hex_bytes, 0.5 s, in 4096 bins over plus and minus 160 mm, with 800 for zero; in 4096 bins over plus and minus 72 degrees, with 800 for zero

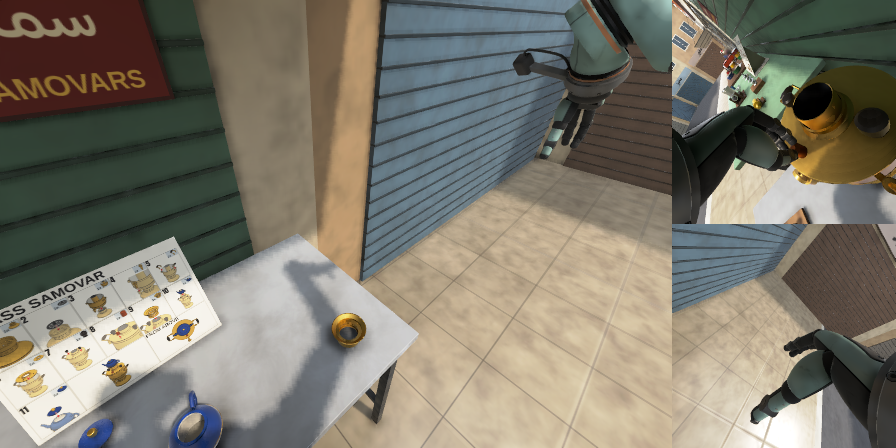R 385 169 454, 0 100 0, 81 0 59, 81, tips 13 -10 103, 18 89 104, 3 90 105. L -786 499 38, 0 100 0, 83 0 56, 3, tips 12 -31 104, 21 -47 105, 5 -46 104. Base. Camera 744, 0 59 80, 100 0 0

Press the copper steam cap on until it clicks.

7F18027FD8038018000008008008008008008008008008007E7805874803802800FFF800800800800800800800800800800800800
